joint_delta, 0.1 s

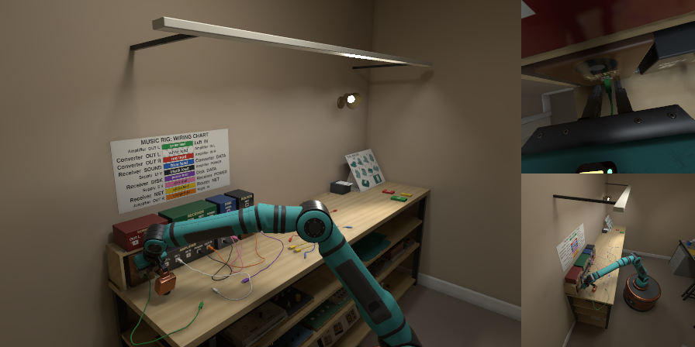R joints -31 29 73 -27 53 -128, 939 430 55, 55 -9 -83, -16 -99 0, 23. Camera -100 1122 733, 55 -80 -24, -82 -57 -1

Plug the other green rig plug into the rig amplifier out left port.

R488478513488526534504
